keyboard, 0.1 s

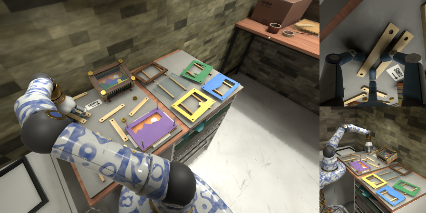R -422 640 466, 5 99 11, 44 -12 89, 37, tips 0 -27 133, 23 13 132, -23 13 132. Base. Camera 663, 0 77 64, 100 0 0

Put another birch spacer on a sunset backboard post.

> x7 thumb 0 2 0 index -2 -1 0 middle 2 -1 0
